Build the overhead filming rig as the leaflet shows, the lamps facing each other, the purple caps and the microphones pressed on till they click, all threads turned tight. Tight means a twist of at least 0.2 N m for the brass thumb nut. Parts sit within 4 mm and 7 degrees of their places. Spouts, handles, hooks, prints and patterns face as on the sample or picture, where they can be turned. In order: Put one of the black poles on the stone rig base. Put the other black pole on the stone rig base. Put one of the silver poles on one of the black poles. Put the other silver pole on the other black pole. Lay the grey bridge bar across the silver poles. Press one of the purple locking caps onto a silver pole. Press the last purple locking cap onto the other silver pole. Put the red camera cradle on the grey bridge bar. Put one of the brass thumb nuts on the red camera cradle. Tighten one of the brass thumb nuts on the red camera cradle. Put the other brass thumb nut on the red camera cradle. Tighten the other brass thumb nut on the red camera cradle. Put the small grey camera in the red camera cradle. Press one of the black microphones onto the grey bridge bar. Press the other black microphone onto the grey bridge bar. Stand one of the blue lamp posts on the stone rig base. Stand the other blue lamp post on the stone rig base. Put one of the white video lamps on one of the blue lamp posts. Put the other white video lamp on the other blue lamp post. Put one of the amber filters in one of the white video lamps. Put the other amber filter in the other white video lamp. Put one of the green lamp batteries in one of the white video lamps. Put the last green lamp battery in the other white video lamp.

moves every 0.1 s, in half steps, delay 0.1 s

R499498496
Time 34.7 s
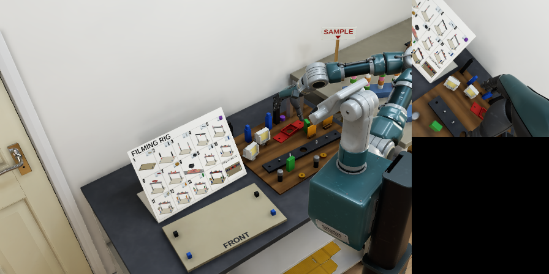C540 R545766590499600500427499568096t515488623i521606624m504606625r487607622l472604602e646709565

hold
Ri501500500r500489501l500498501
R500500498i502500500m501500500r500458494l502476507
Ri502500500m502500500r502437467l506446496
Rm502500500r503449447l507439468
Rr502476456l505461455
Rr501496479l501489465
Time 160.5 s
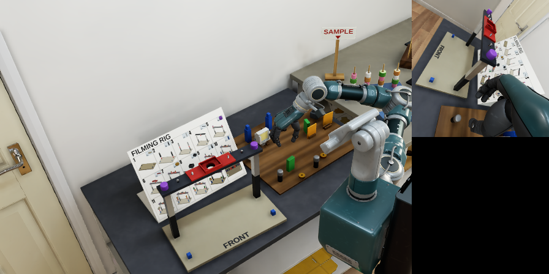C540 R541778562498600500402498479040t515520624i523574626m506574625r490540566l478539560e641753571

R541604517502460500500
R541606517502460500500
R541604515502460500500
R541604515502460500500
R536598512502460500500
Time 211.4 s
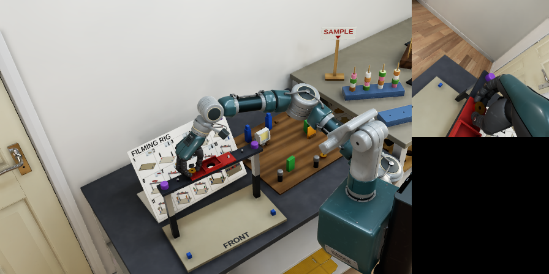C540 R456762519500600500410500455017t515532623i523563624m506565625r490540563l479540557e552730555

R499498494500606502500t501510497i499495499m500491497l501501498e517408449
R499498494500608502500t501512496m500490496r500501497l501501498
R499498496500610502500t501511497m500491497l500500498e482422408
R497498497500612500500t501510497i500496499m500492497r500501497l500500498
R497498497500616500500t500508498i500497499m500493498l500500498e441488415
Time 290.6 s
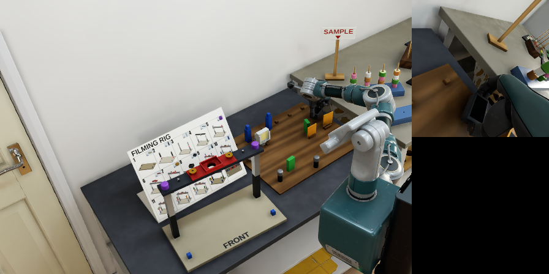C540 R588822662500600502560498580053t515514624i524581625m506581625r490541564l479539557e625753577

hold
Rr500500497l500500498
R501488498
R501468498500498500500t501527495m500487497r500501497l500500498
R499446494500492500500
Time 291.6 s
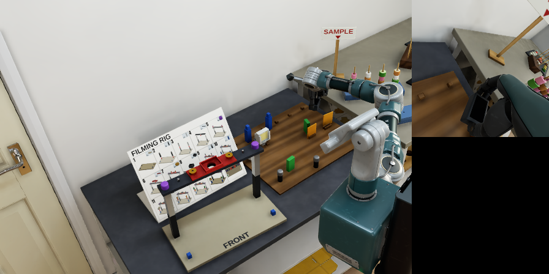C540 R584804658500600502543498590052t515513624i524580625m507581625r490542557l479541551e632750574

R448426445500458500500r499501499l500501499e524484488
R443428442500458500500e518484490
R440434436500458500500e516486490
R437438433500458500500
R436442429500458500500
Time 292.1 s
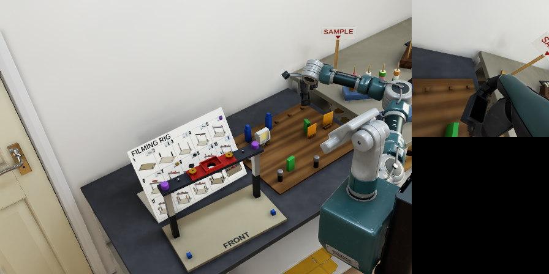C540 R570787644499600503507497600052t515513624i524580625m507581625r490543556l478542551e638746571

R433444426500458500500
R432448424500458500500
R432448422500458500500e492484500
R432452420500456500500t503527494e491476498
R431454416498456500500
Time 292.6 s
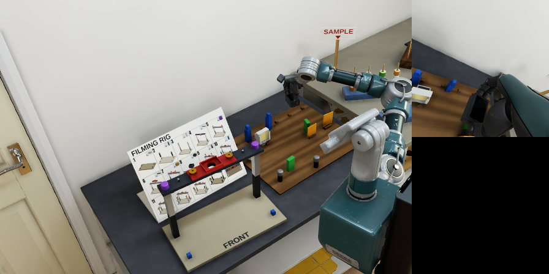C540 R553773625499600503471497596052t515513624i524580625m507581625r490543556l478542551e638743570

R431456416498458500500
R430456414500458502500
R428458414500458502500
R428458412500458500500e468472504
R427460410500458500500e462468503
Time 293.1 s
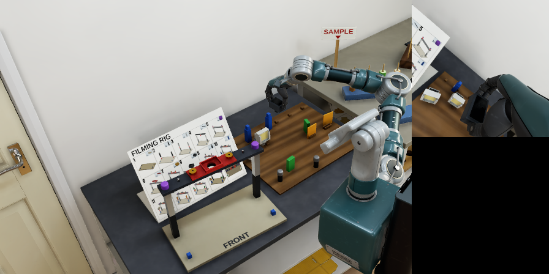C540 R536763604498600502438497578052t515513624i524580625m507581625r490543556l478542551e633738571

R429460410500458500500e459468501
R429462410498458500500e455472502
R427464410498458500500e449472502
R427466410500458502500e445476503
R427468410500458502500e443476501
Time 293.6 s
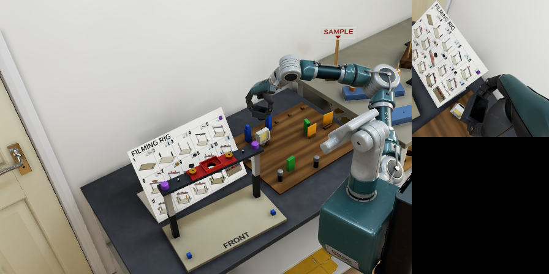C540 R517754582497600501414497550052t515513624i524580625m507581625r490543556l478542551e621729571

R427470410500458500500e438476498
R427474408500458500500e433478495
R427476408500458500500e429482494
R427480408499458502500e426486493
R425484409499458502500e422490492
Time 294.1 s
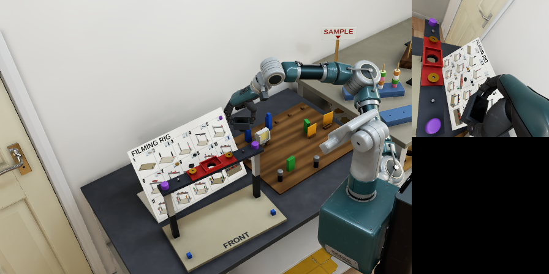C540 R499747560497600501401497516052t515513624i524580625m507581625r490543556l478542551e604723570

R425492409500458500500e417496489
R427498408500458500500e412500486
R427504410500458500500e413506482
R433506415500458502500e415510481
R438508422500460502500e419516480
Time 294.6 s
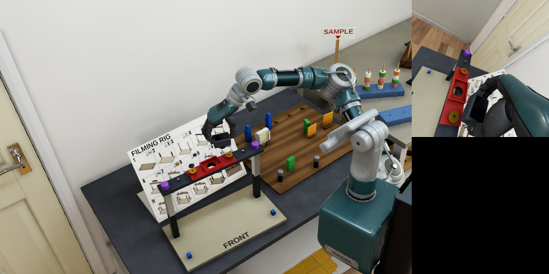C540 R480746537497600500402497479052t515513624i524580625m507581625r490543556l478542551e583721567

R452508437499464502500e435520485
R470510460500470500500e454520488
R485514481500480500500
R496520491
R499520496
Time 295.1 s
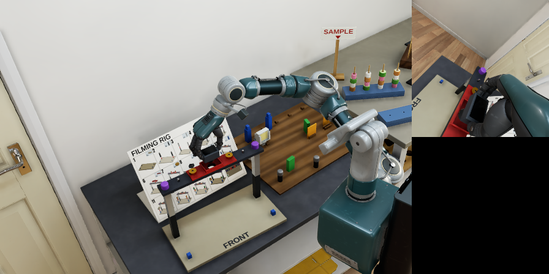C540 R471750526497600499411497454052t515513624i524580625m507581625r490543556l478542551e568725563

R501512498500500500500
hold
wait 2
R499498496
hold
R501502498
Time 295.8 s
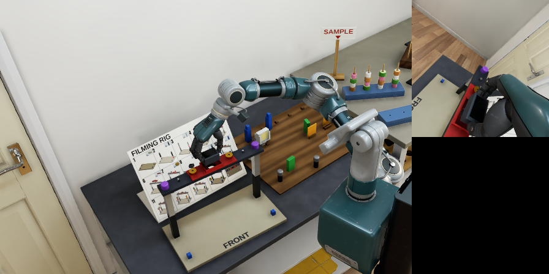C540 R471752526497600499411497454052t515513624i524580625m507581625r490543556l478542551e568726564

R502506501498502500500
R502508501
R500510500
R499510496
R499510496
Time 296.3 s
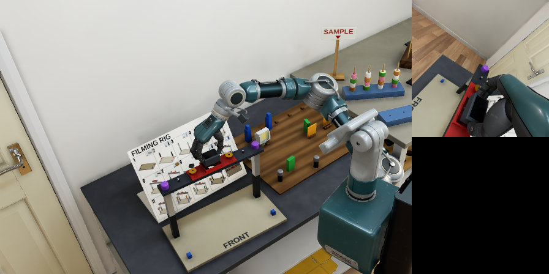C540 R471754527497600498411496455052t515513624i524580625m507581625r490543556l478542551e569727564

R501508498
R501510498
R501510498
R499510496
R499510496
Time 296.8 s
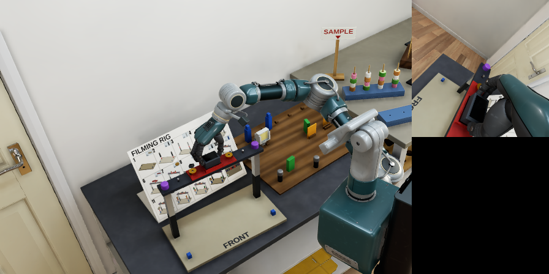C540 R472756527497600498411496455052t515513624i524580625m507581625r490543556l478542551e569729565

R499512496
R501510498
R501508498
R501504498
hold
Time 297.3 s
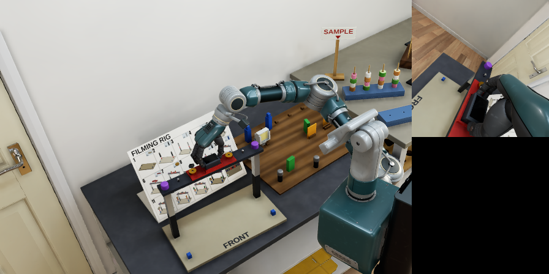C540 R471759527497600498411496455052t515514624i524581625m507581625r490543556l478542551e569730566

hold
R500500498
Rt501520497i499489499m499490498
R499498496t500507500i500496500m500497500
R501496496t500499500i500501500m500501500
Rt500499500i500501500m500501500
R501496498t500499500i500502500m500502500
Rt500499500i500502500m500502500
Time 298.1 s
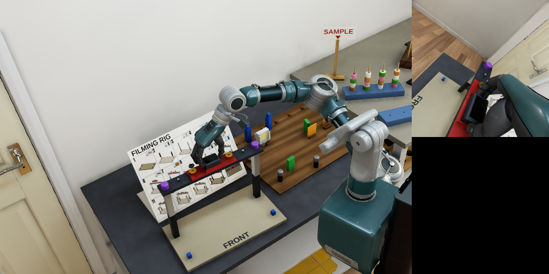C540 R472759527497600498411496455056t515511624i524582625m507583625r490543556l478542551e569730566

R499492496t500494500i500506500m500505500r500499501l500499501
R501482496t500495500i500505500r500499502e499488494
R503472497500498500500t500497500i500502500m500502500r500498506l500499504
R522466505500492500500r500499504l501499504
R542468513500486500500t500504500i500497500m500497500r500499508l501498507
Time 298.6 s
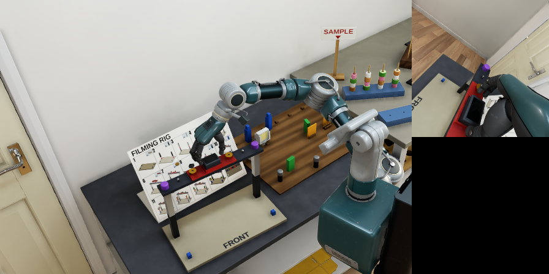C540 R472754527497600498411496454066t515506624i524587625m507587625r490541560l478540553e569728565

R570466525500482500500t500509500i500492500m500492500
R589470530500480500500t500512500i500488500m500488500e567508529
R603482535500478500500t500501500i500499500m500499500e580516532
R605496537500476500500t500507499i499497499m500497499r500500499e582526532
R605512537500472500500t499500500i500497500m500497500r500499500e581538530
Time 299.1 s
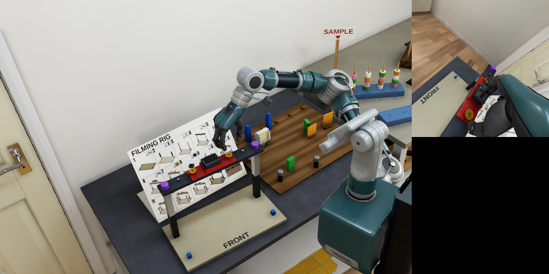C540 R492748535496600498420496440050t515515624i524579626m507579625r490541566l478539559e583729571

R603522537500470500500t500504500i500495500
R603532535500468498500t500500501i500499500m500499500
R601536536500468498500t501511499i499496500m500496499r500501499l500501499
R597542537501468498500t500501500i500498500m500498500r500501500l500501500e577544511
R595546537502470500500t500506499i500497500m500496500e577538504
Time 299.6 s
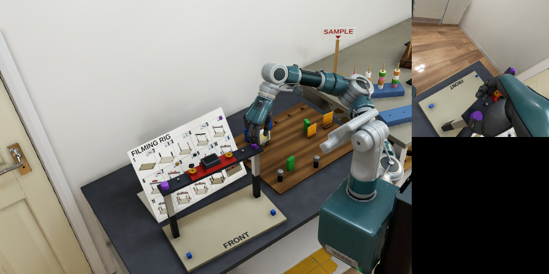C540 R518755545496600497438495422037t515522624i523574625m507574625r490540565l478539559e603740577

R592550540500472498500t500497500i501500500m500500501
R588554541500476498500
R584560544500478498500m500501500
R581564545500480500500
R577570545500484500500
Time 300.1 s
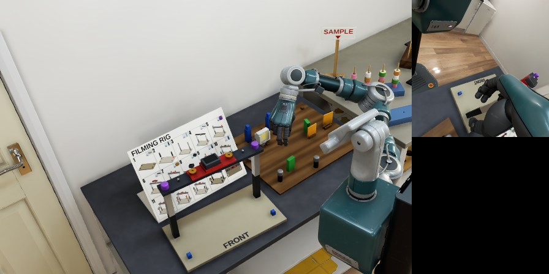C540 R541769556497600497457496410038t515520624i524573625m507573625r490541566l478539559e621751577

R571572547500486500500
R567574548500488498500e557520480
R563576549500490498500
R561578549502492500500
R559582550502492500500
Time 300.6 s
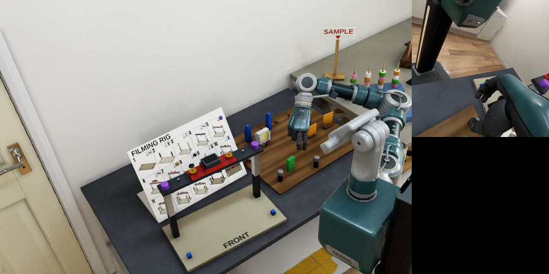C540 R558787569498600496467495406038t515520624i524573625m507573625r490541566l478539559e637758573

R559582550502492500500
R557580548500492500500
R547568540500490500500
R536556529500490500500
R520540516502492500500
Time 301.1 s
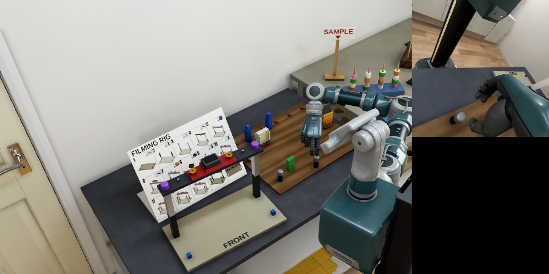C540 R572807581498600496474495403038t515520624i524573625m507573625r490541566l478539559e645762569

R510530506
R502514500
hold
hold
R499516496
R500534498501500498500t500505500i499497500m500497500r500500499
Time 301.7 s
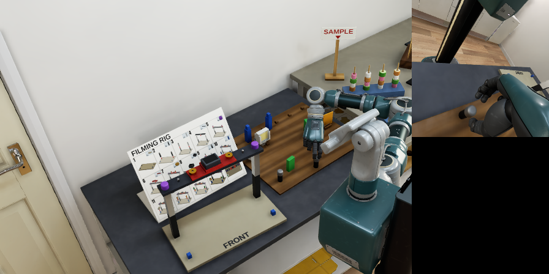C540 R574812583498600496477496403038t515520624i524573625m507573625r490541566l478539559e645763569

R500542498t500502500i500498500m500498500r500499500
R500534498t500504500i500495500m500495500
R499520496t500503500i500495500m500495500
Ri500495500m500495500
Rt500503500i500495500m500495500
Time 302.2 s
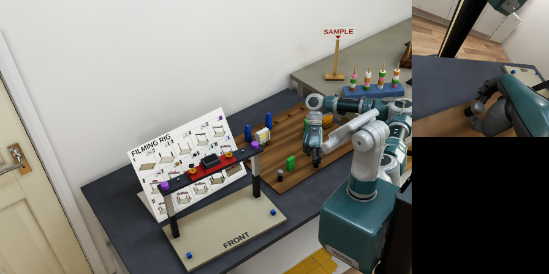C540 R573820583499600497477497403029t515524624i524568625m507568625r490540566l478539559e644765569

R500498498t499503500i500495500m500495500
Rt499503500i500495500m500495500
Rt500504500i500495500m500495500
Rt500501500i500495500m500495500
Rt501506499i499497499m500497499
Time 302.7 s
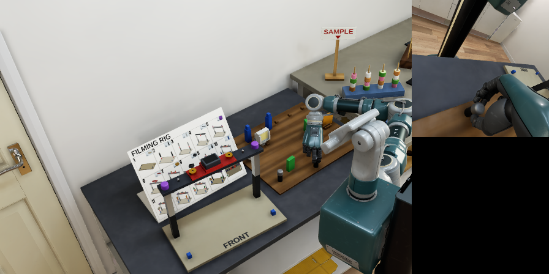C540 R573821583499600497477497403019t515528624i524561626m507561626r490540566l478539559e644765569

Rt502517495i498493497m499493496r500501498l501500498
Rt503528490i498489495m499489494r500500497
Rt503528489i498488495r500500497l501501497
R500500498t503528490i498486495m499487494r500500497
Rt502527490r500500497l500500498
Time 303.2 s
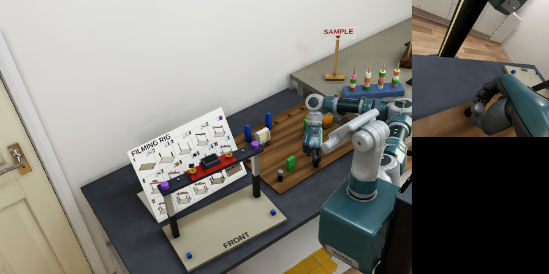C540 R573821583499600497477497403015t515530624i524560625m506560625r490540563l479540557e644765569

Rr500500497l500500498
Rr500500497l500500498
hold
Rr500501497l500501498
R501488498
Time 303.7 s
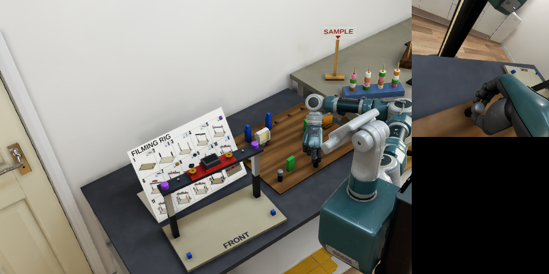C540 R573821583499600497477497403014t515531624i525560625m505560625r490540559l479540554e644765569

R501470498
R497454495500502502500r500501499l500501498
R489450490500506500500
R479438482500510500500
R467420473500514500500i497486495r500501499e497482503
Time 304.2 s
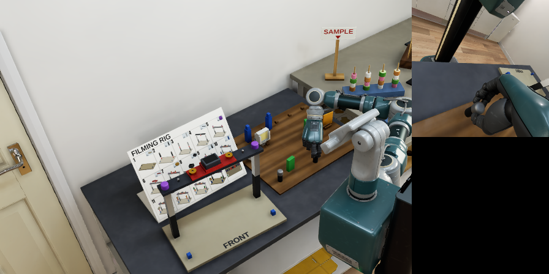C540 R572812582499600497474497403014t515531624i525560625m505560625r490541557l478542551e645764569

R457404467502518500500
R452396462502518500500
R450398461500518500500
R443400460500518500500
R437404460500520500500e459472516
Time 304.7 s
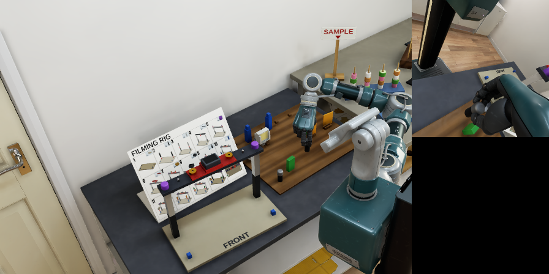C540 R561788574498600498460497408014t515530624i524560625m505560625r490542556l478542551e642759571

R430408457500520500500
R428412456500522500500
R423418455500522500500
R419422455500522500500
R415426454500522500500
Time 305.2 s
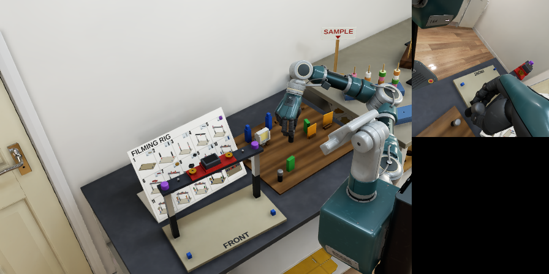C540 R543766563498600498444498417014t515530624i524560625m505560625r490542556l478542551e628752575

R413430453500524500500
R410434451500524500500
R406440450502526500500e423448498
R404446449502528500500e424444491
R404462449502530500500e429452488
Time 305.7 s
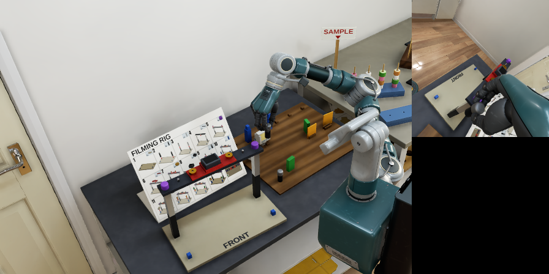C540 R520749552499600499428498431014t515530624i524560625m505560625r490542556l478542551e609741577

R404484451500532500500e433466487
R416502456500532500500e448476488
R439514467500528500500t502526490i497485494r499501500
R464522480500520502500
R486526491500510502500
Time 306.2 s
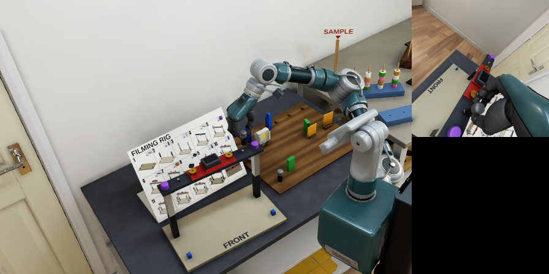C540 R500747542500600498413499451014t515530624i525560625m505560625r490543556l478542551e593732574

R497524495
hold
R499504496
hold
hold
R501500498
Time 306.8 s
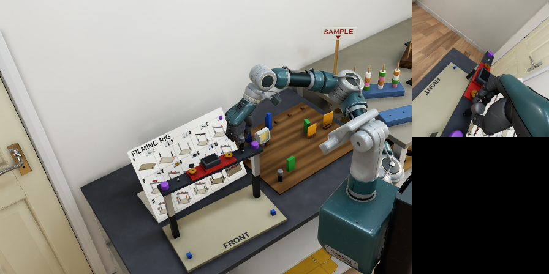C540 R499751541499600498412498453014t514530624i525559625m505560625r489543556l478542551e593733574

R503502497498502500500
R503506497498502499500
R501508498498502499500
R501510496
R501510496
R501508496
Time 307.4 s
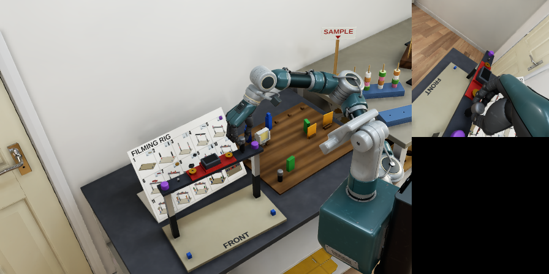C540 R499753541499600497411498455014t514530624i525559625m505560625r489543556l478542551e593734575

hold
hold
hold
R499506496t503530488i496483493m500486494
R497514495500498500500t503530487m500486493
R497518495
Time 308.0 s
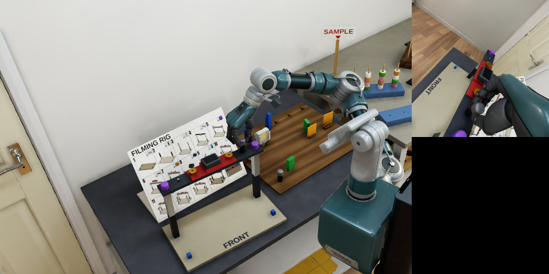C540 R499754541499600497411498455014t514530624i525559625m505560625r489543556l478542551e594735575

R499518496
R501520498
R500526498
R500530498
R500534498t504530488i496485494m500485493e505508503
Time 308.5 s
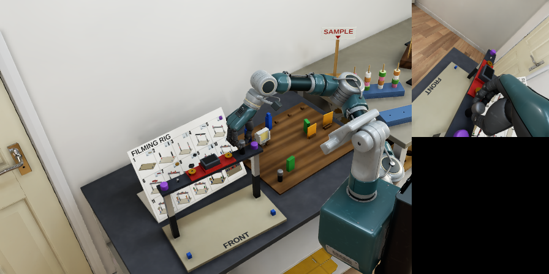C540 R499756541498600497411497454014t514531623i525559625m506560625r489543556l478542551e594736575

R500536498
hold
hold
hold
R500518500
R500504500t503524492i498488496m499489496
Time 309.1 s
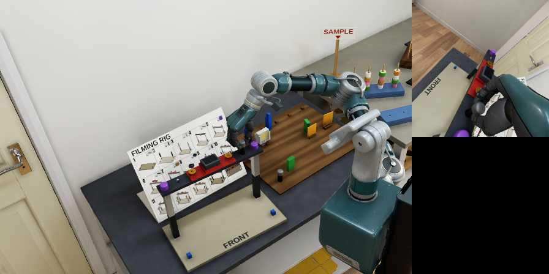C540 R499757541497600497411496454014t514530623i523559625m507560624r489543556l478542551e594736575

R498502499t501508498i499496499m499496499
R500500498t500499500i500501500m500500499
Rt500499500m500501500
R503500495t500499500i500502500m501502500
R501498496t500499500i500502500m500502500
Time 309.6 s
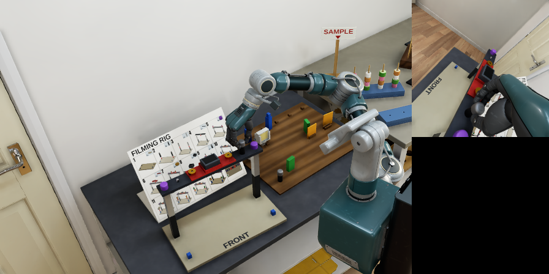C540 R498756541499600497411498454018t514528624i524561625m507561625r489543556l478542551e593735575

R501494496t500495500i500507500m500507500r500499501l500499501
R501478496t500494500i500508500m500509500r500500503l501497503
R501462498t500496500i500506500m500506500r500499504l500499504
R509456502t501500500r501497504l501498504
R518462508502498500500r500498506l501499506
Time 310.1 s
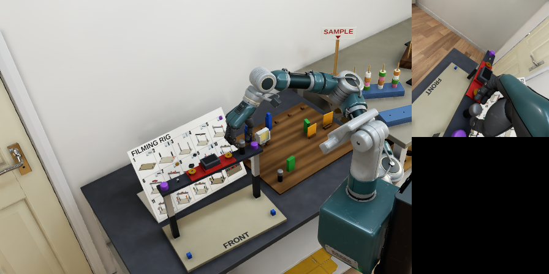C540 R499752541499600497411498454032t514522624i524569625m507570625r490542559l478540553e593734574

R537472518502498501500r500499505l501499504e531492501
R554482528t500497501i500503500m500504501
R573504538500498502500r500500502l500500501
R581528545500498502500l500500501
R581550545500498502500t500499500i500501500
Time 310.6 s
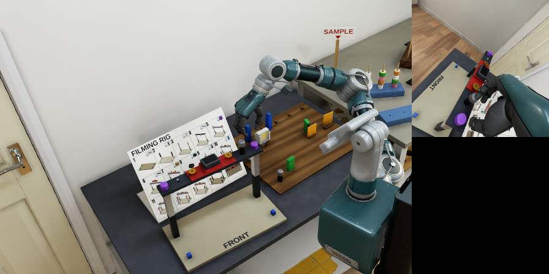C540 R509747547498600498412497453036t515521625i524572625m507573626r490540565l479539559e602734575

R578562541e591548503
R567574538500498500500e586550498
R555586534500498500500e577550494
R541596527500498500500e566550492
R532600523502498501500e557546490
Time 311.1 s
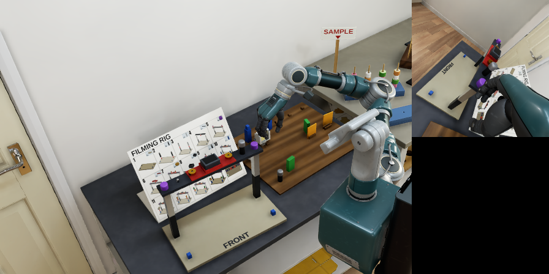C540 R527763558497600498413496451038t515520625i524573626m507574626r490540566l478539559e623746576

R525604519e543538490
R518608516500498500500
R514608515500498500500
R511608514
R511604512500498502500
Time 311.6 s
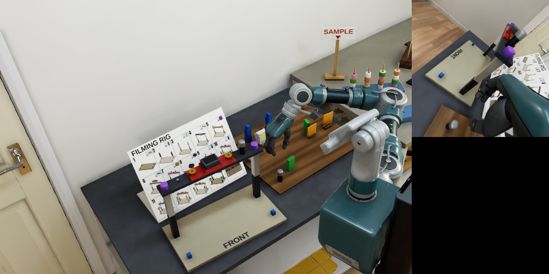C540 R533790564496600498413496450038t515520625i524573626m507574626r490540566l478539559e634756574

R509596510500496502500
R506574507
R502550501
R501524498
hold
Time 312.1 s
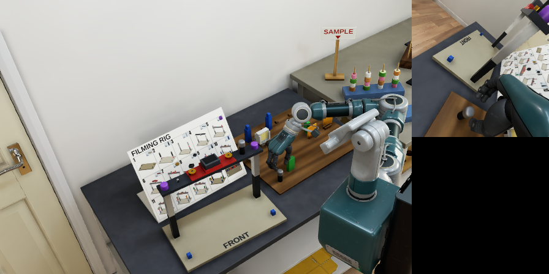C540 R535811567496600498415495448038t515520625i524573626m507574626r490540566l478539559e636762573

hold
hold
R500516498t500501500i500499500m500499500e500494502
R502534500t500504500i500497500m500496500e498498500
R502542500t500506500i500495500m500494500
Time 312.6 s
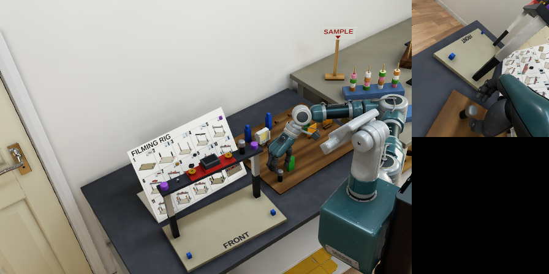C540 R535815567496600498415496448037t515521625i524573625m507573626r490540566l478539559e637762573

R501534498t500506500i500495500m500494500
R499520496t500505500i500494500m500494500
Rt500505500i500494500m500494500
R500500498t500505500i500494500m500494500
Rt500505500i500494500m500494500
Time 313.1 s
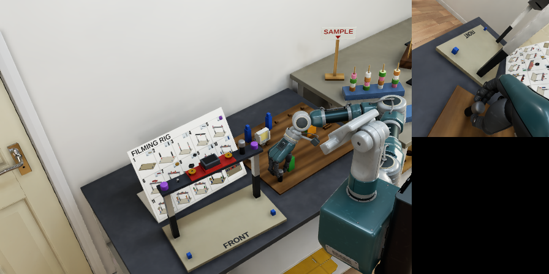C540 R535820567496600498415495448020t515529625i524564626m507564626r490540566l478539559e636763573

Rt500500499i500496500m500499499
Rt501511497i499495498m499494497r500500499l501500499
Rt502523492i498491496m499490495r500500497l501500498
Rt503531488i497488495m499486494l501500497
Rt503529489i498487495r500500497
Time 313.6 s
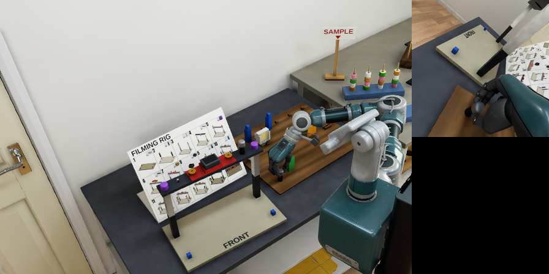C540 R535821567496600498415495448015t515531624i524561625m506561625r490540564l479539558e636763573

R499488496i498486495r500500497l501500497
R499470496
R495456497r500500497l500501498
R485456499r500501497l500500498
R466454502
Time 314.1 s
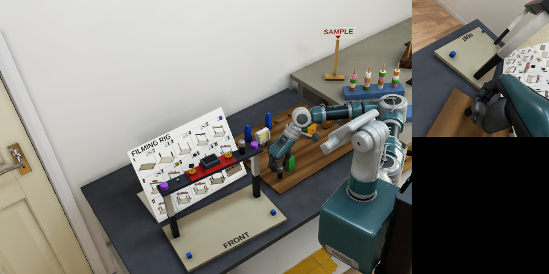C540 R535815567495600498414495448015t515531624i524561625m506561625r490540560l479539554e636762573

R441442504501502498500r500501498l500501498
R421430506
R413424506500504500500
R411424505r500501499l500501499
R411422499500504500500
